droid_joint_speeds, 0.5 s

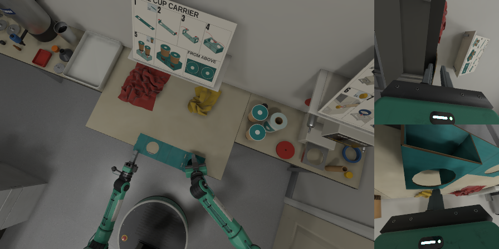R joints 60 33 -75 99 33 -51 -136, 701 -55 862, 66 38 -65, -50 87 0, 0. L joints -10 1 3 106 28 -6 63, 600 275 787, 100 0 1, -1 0 100, 21. Torso joints 608. Base. Camera 662 -25 1973, 18 7 -98, 37 -93 0

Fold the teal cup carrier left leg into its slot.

[-0.01, 0.00, -0.01, -0.01, -0.01, 0.02, 0.00, 1.00, 0.01, 0.00, 0.00, -0.02, 0.00, 0.01, 0.00, 1.00, 0.000, 0.000, 0.000, 0.000]
